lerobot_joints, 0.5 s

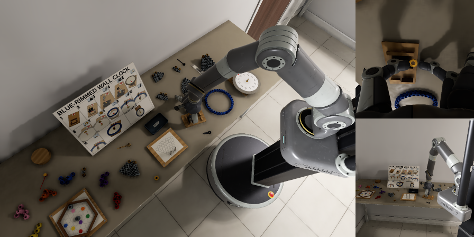R joints 1 51 -8 106 7 26 31, 573 -64 9, 1 -1 -100, 56 -83 2, 19, tips 0 -23 157, 30 125 157, 0 19 160, -30 124 157. Torso joints 833. Base. Camera 601 480 1049, 2 -43 -90, -97 -21 8
{"j1.pos": 0.5, "j2.pos": 51.1, "j3.pos": -7.6, "j4.pos": 106.4, "j5.pos": 7.5, "j6.pos": 26.1, "j7.pos": 31.0, "grip.pos": 12, "thumb_x.pos": 0.0, "thumb_y.pos": -23.2, "thumb_z.pos": 157.4, "index_x.pos": 30.3, "index_y.pos": 124.6, "index_z.pos": 157.0, "middle_x.pos": 0.0, "middle_y.pos": 18.7, "middle_z.pos": 160.2, "ring_x.pos": -30.3, "ring_y.pos": 124.3, "ring_z.pos": 156.7, "t1.pos": 832.6, "forward.pos": 0.0, "left.pos": 0.0, "turn_left.pos": 0.0}

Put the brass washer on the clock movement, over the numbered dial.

{"j1.pos": 0.4, "j2.pos": 51.3, "j3.pos": -7.8, "j4.pos": 106.4, "j5.pos": 7.5, "j6.pos": 25.8, "j7.pos": 31.2, "grip.pos": 0, "thumb_x.pos": 0.0, "thumb_y.pos": -20.5, "thumb_z.pos": 157.7, "index_x.pos": 30.3, "index_y.pos": 122.6, "index_z.pos": 158.0, "middle_x.pos": 0.0, "middle_y.pos": 12.1, "middle_z.pos": 157.9, "ring_x.pos": -30.3, "ring_y.pos": 123.3, "ring_z.pos": 158.7, "t1.pos": 832.4, "forward.pos": 0.0, "left.pos": 0.0, "turn_left.pos": 0.0}
